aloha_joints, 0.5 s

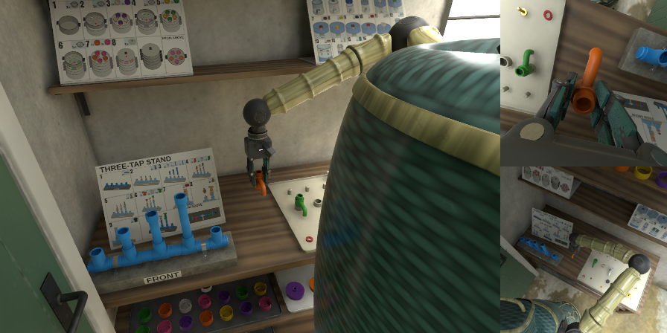R joints 107 29 62 111 -83 -67 88, 658 -19 223, 0 0 -100, 18 98 0, 33. Torso joints 773. Base. Camera -90 328 722, 81 -34 -48, -41 -91 -4
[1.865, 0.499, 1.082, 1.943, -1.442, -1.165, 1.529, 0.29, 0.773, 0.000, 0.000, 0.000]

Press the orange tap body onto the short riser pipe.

[1.882, 0.305, 1.177, 1.838, -1.347, -1.214, 1.609, 0.00, 0.773, 0.000, 0.000, 0.000]
